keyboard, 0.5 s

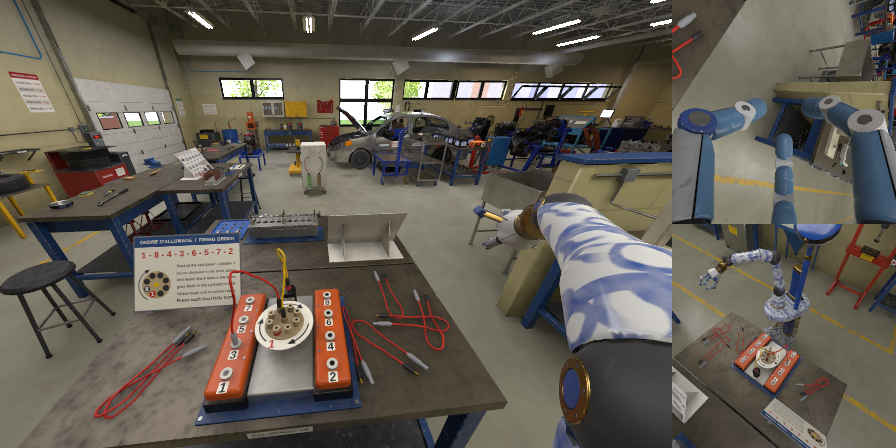R 447 304 521, 31 59 75, 83 -55 10, 37, tips 0 -27 146, 23 14 147, -23 13 146. Base. Camera 752, 0 46 89, 100 0 0

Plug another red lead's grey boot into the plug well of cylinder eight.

> a87 f54 s25 k21 q11 l5
